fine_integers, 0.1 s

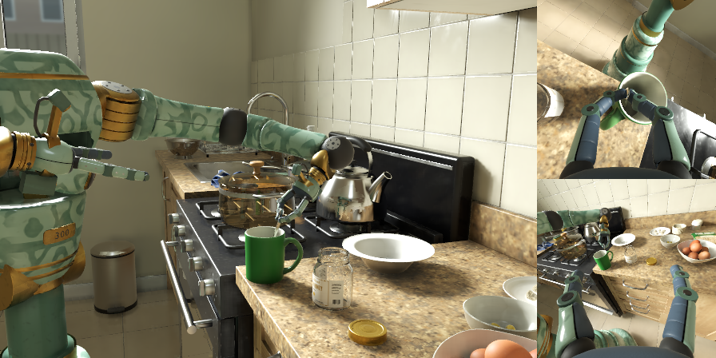R 312 -96 289, 35 91 -22, 91 -38 -13, 83, tips 0 -50 96, 0 49 97. L 320 303 131, -43 -59 -68, -89 39 22, 0, tips 0 3 95, 0 -4 96. Camera 707 -498 373, -45 87 -18, 89 46 0
31194,-9588,28856,-17099,-10137,-12493,8320,0,-4950,9645,0,4898,9687,32045,30292,13131,13695,-19025,3190,0,0,313,9540,0,-424,9624

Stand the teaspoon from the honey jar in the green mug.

31193,-9583,28851,-17088,-10138,-12506,8320,0,-4950,9645,0,4898,9687,32164,30276,12387,13725,-19041,3177,26,0,-1322,8470,0,1967,7848
